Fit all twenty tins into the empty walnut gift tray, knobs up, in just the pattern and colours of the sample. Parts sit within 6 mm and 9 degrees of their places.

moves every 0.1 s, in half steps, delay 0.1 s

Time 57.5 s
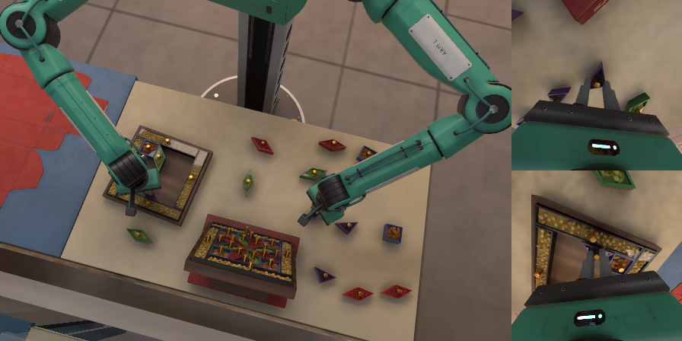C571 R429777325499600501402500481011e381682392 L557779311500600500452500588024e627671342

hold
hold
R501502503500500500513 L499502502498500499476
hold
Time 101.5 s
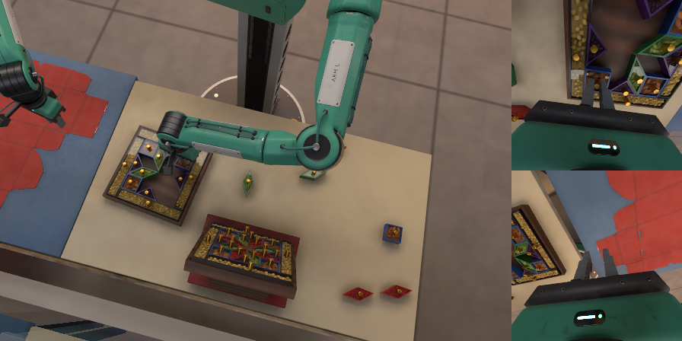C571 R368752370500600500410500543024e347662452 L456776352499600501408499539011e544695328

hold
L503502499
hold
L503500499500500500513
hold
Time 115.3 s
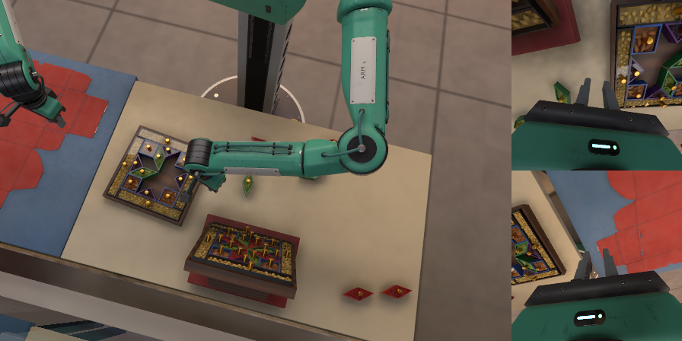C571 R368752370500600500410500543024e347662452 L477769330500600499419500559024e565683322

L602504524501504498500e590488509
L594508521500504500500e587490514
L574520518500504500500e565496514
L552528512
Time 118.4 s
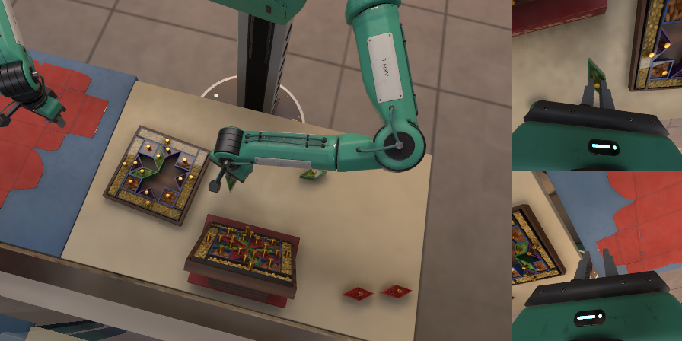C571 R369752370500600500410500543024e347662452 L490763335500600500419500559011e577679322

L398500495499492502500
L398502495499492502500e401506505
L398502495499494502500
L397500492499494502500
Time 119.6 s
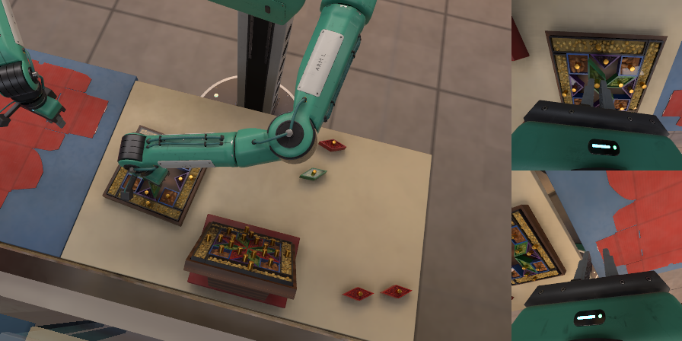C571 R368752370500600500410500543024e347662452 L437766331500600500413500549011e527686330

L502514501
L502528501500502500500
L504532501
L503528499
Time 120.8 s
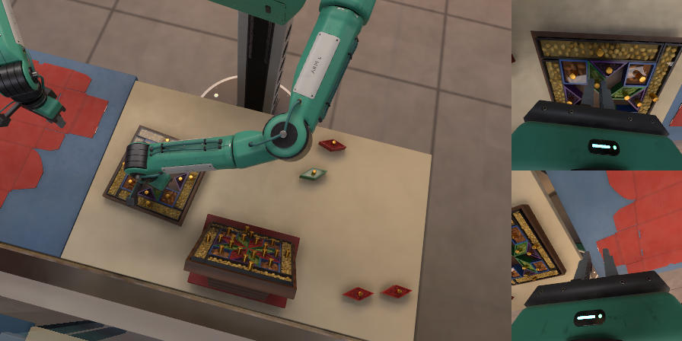C571 R368752370500600500410500543024e347662452 L437778331500600500413500549011e525693333

hold
hold
hold
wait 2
L509478504
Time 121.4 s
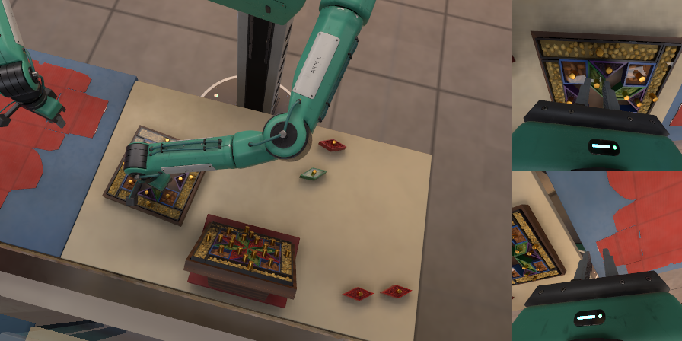C571 R368752370500600500410500543024e347662452 L437777331500600500413500549024e525693333

L519456508e526470479
L549458520e549470470
L580476536500502500500e574482467
L596492544e585492472
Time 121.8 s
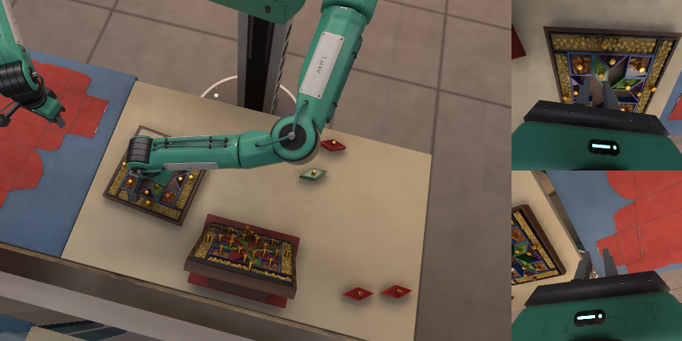C571 R368752370500600500410501543024e347662452 L442770333500600500413500549024e531688329

L600498544500502500500e586494478
L602500545500502500500e585496484
L601504547501502498500e584498488
L601504547501502498500e582496492
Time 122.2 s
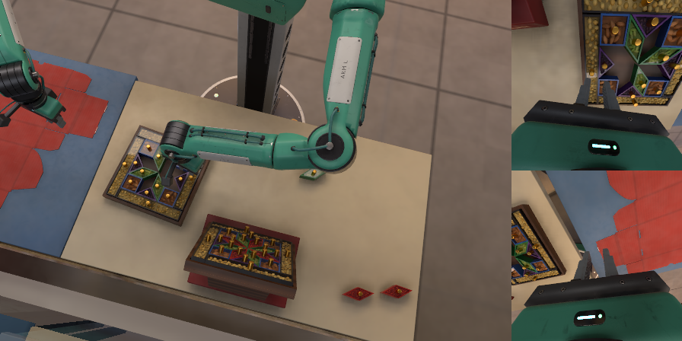C571 R369752370500600500410500543024e347662452 L460769341499600500413500550024e550687324

L601502547500502500500
L602502545500502500500
L602504545501504498500
L601504547
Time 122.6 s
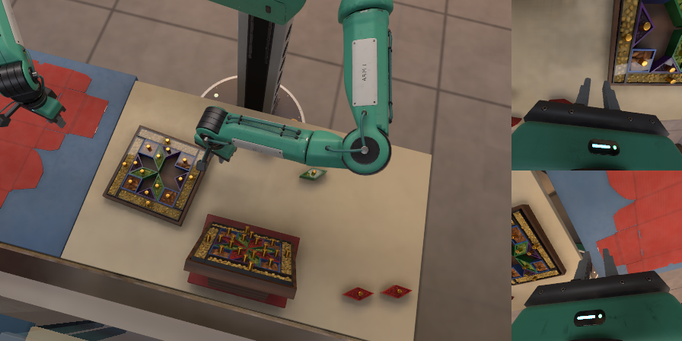C571 R368752370500600500410500543024e347662452 L482769351499600500414499551024e569686323

L599504546e579494511
L597506545500502500500e579492514
L592508542e576496519
L573518534501502498500
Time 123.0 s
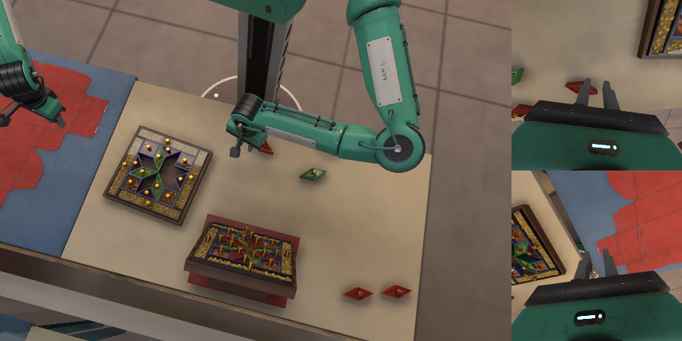C571 R369752370500600500410500543024e347662452 L506769362499600500415500553024e587686325

L550526523
L526522515
hold
hold
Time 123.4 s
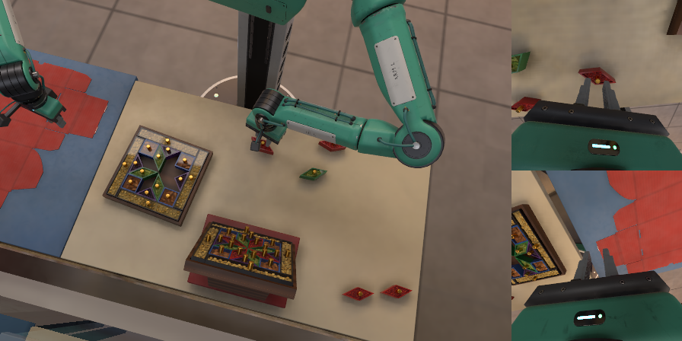C571 R369752370500600500410500543024e347662452 L518773367500600500416500554024e596687329

hold
hold
hold
L502512504
L502524508
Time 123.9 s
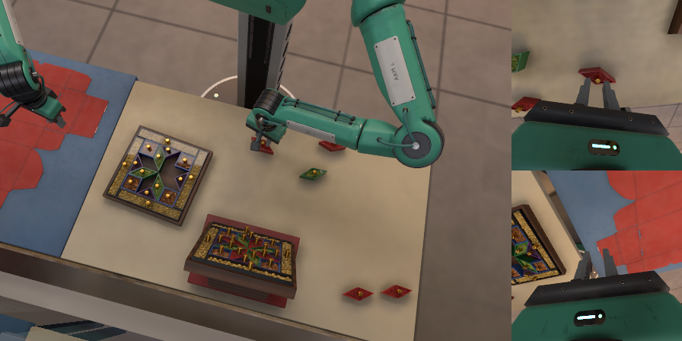C571 R369752370500600500410500543024e347662452 L517773367500600500416500554024e596687329

L501528506
L502526501
L502516501
hold
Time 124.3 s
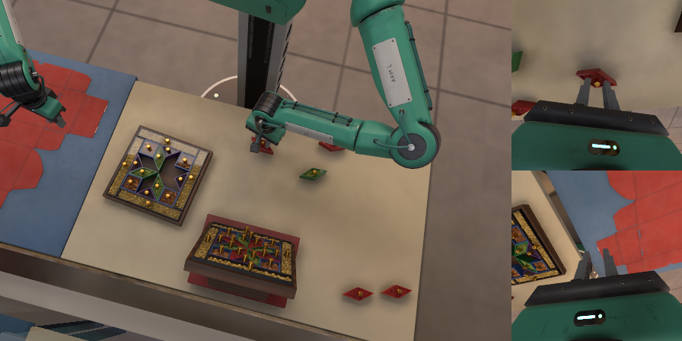C571 R369752370500600500410500543024e347662452 L517778368500600500416500554024e595690330

hold
L502502501499500502476
hold
hold
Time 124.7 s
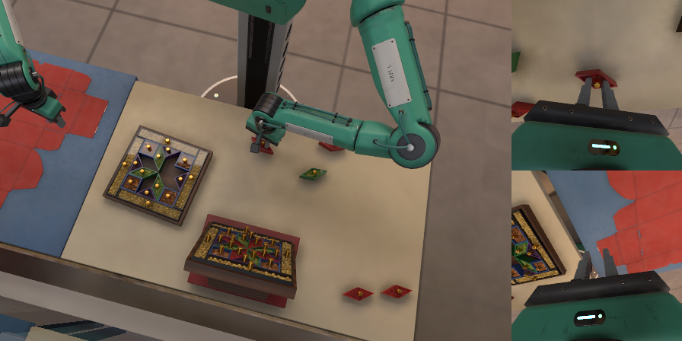C571 R369752370500600500410500543024e347662452 L517779368499600500416500554012e596691330

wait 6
L499502502
hold
hold
hold
L502476501
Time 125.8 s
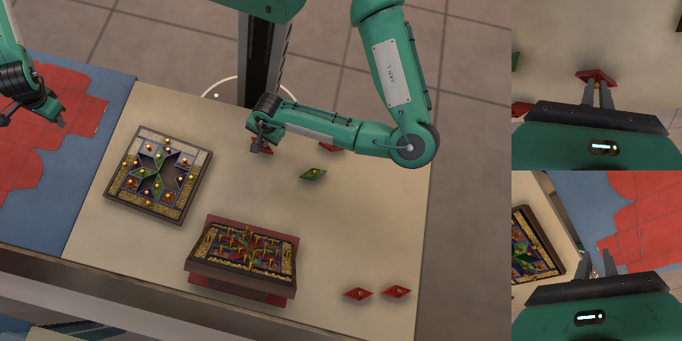C571 R369752370500600500410500543024e347662452 L517779368499600500416499554011e595691330

L497448501e500468488
L479432498e480460480
L454432494501502498500e456470476
L428452486e431482474
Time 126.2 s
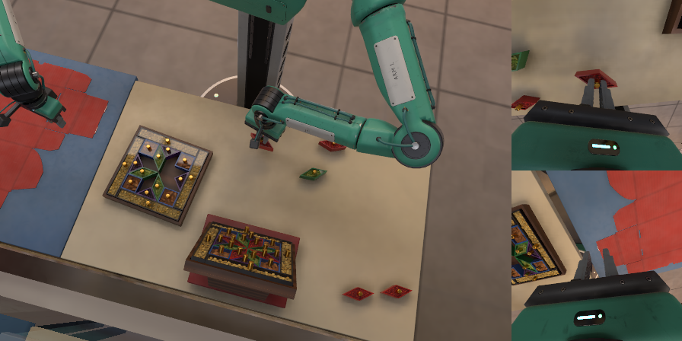C571 R369752370500600500410500543024e347662452 L515770368499600500416499554011e594686328

L408476483500502500500
L401492483500504500500
L399498482499504502500
L399500482499504502500
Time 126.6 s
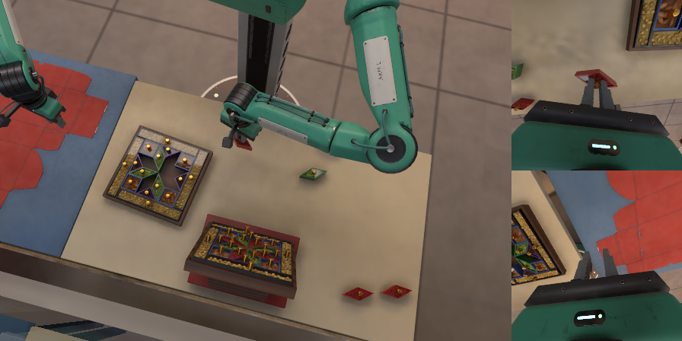C571 R368752370500600500410500543024e347662452 L497763364501600501417500556011e577684323

L399500482e408500497
L401500480499502502500e411498501
L401500480501504503500e415500506
L401502483
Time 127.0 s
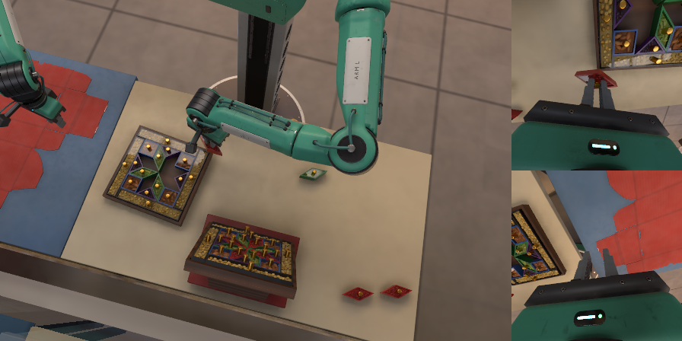C571 R368752370500600500410500543024e347662452 L474762360500600500418500558011e556685322

L402500481499502502500
L399500482499502502500
L399500482499504502500
L404502482499504502500e415496528
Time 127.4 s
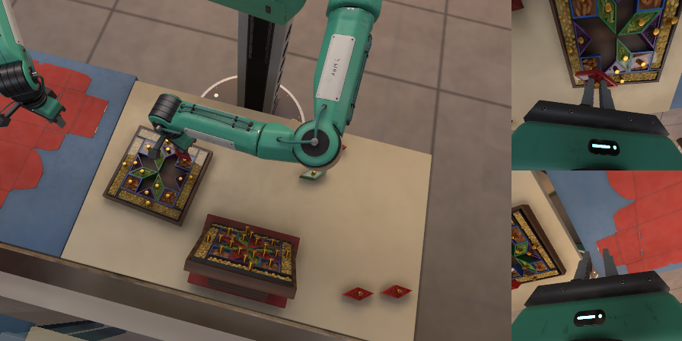C571 R368752370500600500410500543024e347662452 L452762355500600501419500559011e538686326

L409506481
L428512486499502502500
L451518491
L477514495
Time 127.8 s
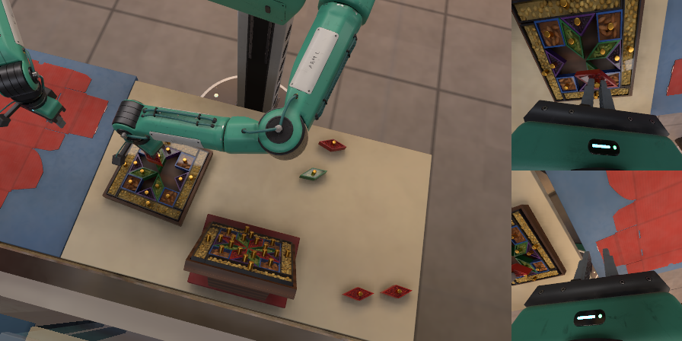C571 R368752370500600500410500543024e347662452 L432764352500600501421500561011e521687333

L495506497
L503502499
hold
hold
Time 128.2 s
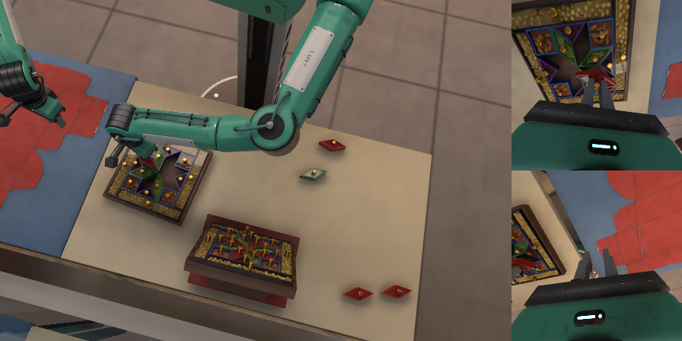C571 R369752370500600500410500543024e347662452 L428766351499600500421499561011e518688335

hold
L504500501
hold
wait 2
L502512501
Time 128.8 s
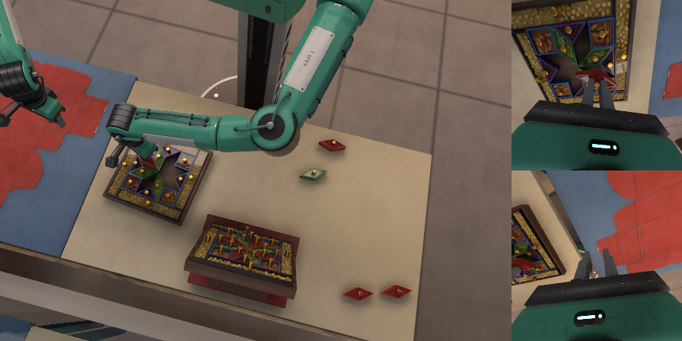C571 R368752370500600500410500543024e347662452 L429766351500600500421499561011e518688335

L502524501499500502500
L502524501
L502518501
L502516501
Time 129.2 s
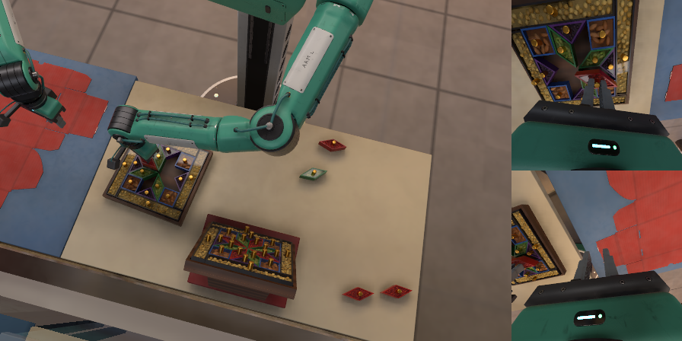C571 R368752370500600500410500543024e347662452 L428769351499600500421499561011e518690336

L502520501
L503522502
L502524504
L502522504
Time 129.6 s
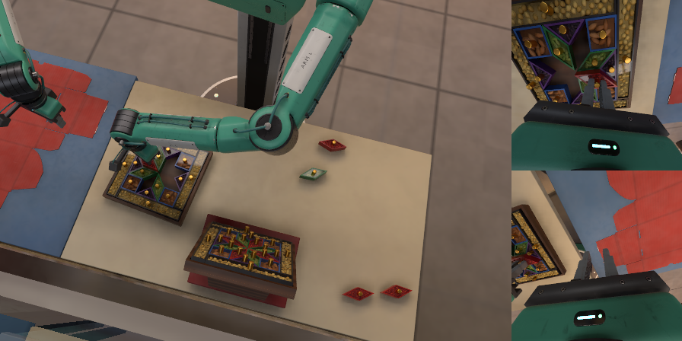C571 R368752370500600500410500543024e347662452 L428773351499600500421499561011e517692337

L501518503e495500504
L502510501e494498501
L503504499
hold
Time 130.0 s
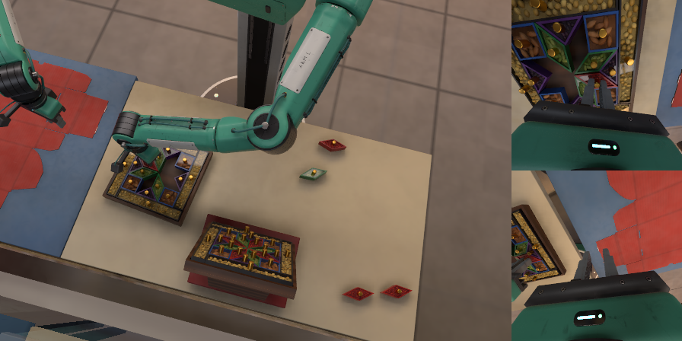C571 R368752370500600500410500543024e347662452 L428777351499600500421499561011e517693338

hold
L502500501497500501513
hold
L502500501500500500500
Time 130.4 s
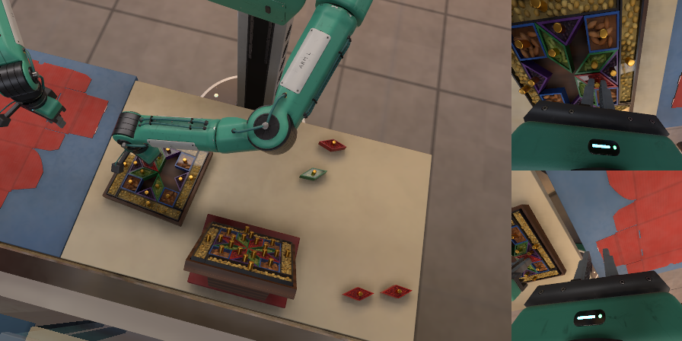C571 R368752370500600500410500543024e347662452 L428777351499600500421499561011e517694338

hold
hold
hold
L509476501
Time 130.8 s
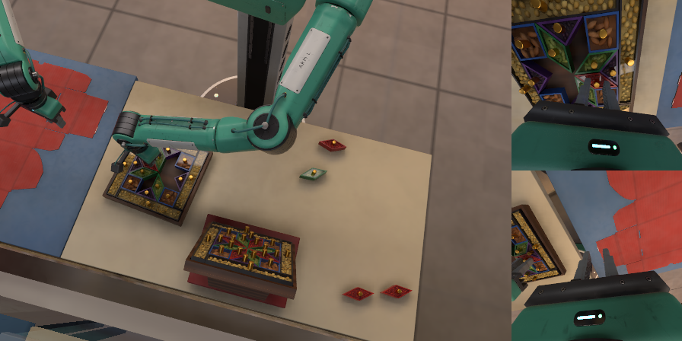C571 R368752370500600500410500543024e347662452 L428777351499600499421500561024e517694338

L523452501
L556456499
L591476496e582480456
L611490494e598484457
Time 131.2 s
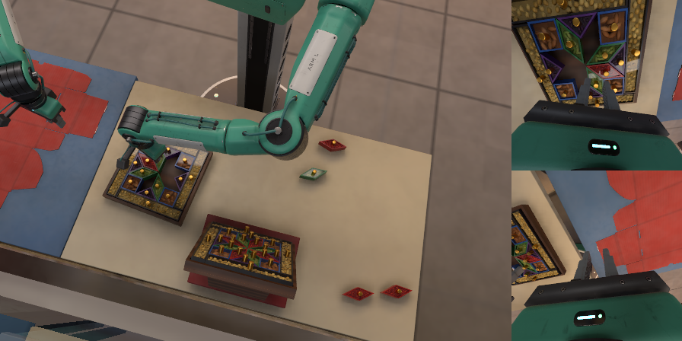C571 R368752370500600500410501543024e347662452 L436769351499600499421500561024e523690333

L616498495e601488463
L615502496e601490470
L615504496e602488476
L616504495
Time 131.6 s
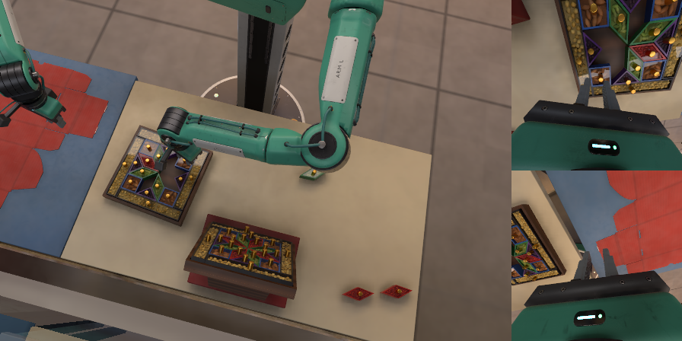C571 R368752370500600500410500543024e347662452 L461768349498600499421499561024e545687325

L616502495
L618502496501500498500
L618504496e607482501
L616504495e605478507
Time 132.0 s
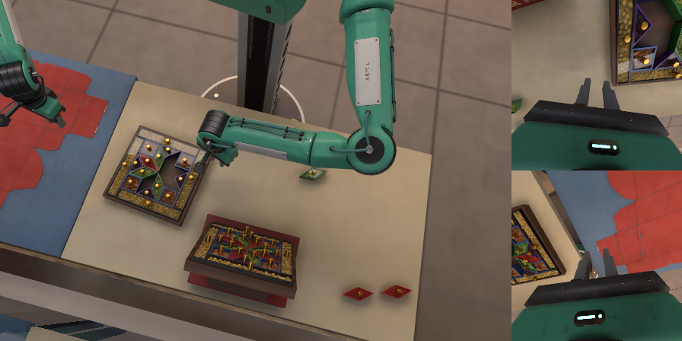C571 R369752370500600500410500543024e347662452 L486768348499600499421499561024e568685322

L613502495e607474513
L615502496
L614500494
L614502494501502498500
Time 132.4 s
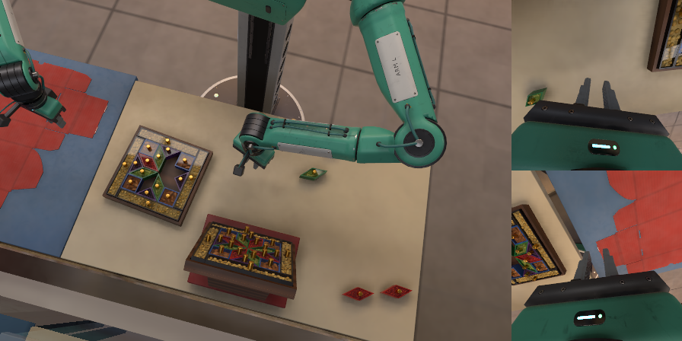C571 R369752370500600500410500543024e347662452 L508769347499600500421499561024e592680325

L613502495
L612502497e601468550
L615502496e600464559
L613504495e598466566
